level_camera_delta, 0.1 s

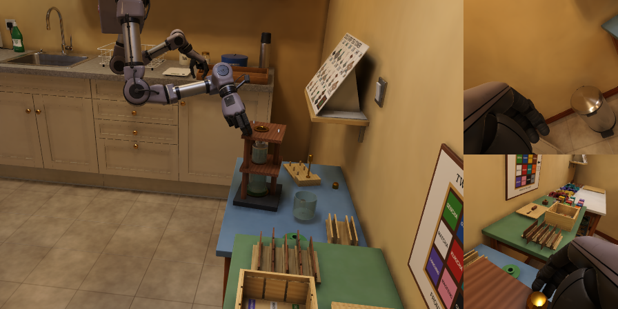R 81 486 1331, 44 90 1, 2 0 -100, 25, tips 11 27 123, 22 67 125, 5 68 125, -12 43 56, -28 40 51. L -152 472 2084, 1 100 5, -99 2 -17, 31, tips 15 -24 125, 23 -70 125, 5 -69 125, -11 -40 66, -27 -37 59. Base. Camera 792, 2 40 91, 100 -5 0

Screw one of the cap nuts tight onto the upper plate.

R499500499500481500501t502499500i500500500m500501500r500499504l500499503 L500500500500500500501t500500500i500501500r500499500l500500499
